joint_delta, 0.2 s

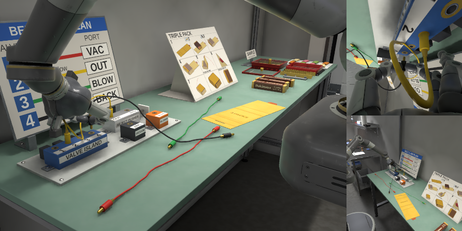R joints -49 61 -39 84 -32 54 0, 711 65 86, 27 -67 -69, 92 40 -3, 6, tips 0 -17 159, 30 94 177, 0 12 161, -30 95 176. Torso joints 803. Camera 14 598 406, 58 -75 -34, -79 -61 1

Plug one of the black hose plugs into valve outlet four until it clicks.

R501506502499501497504494t500510494i500500500m500483490r500500500
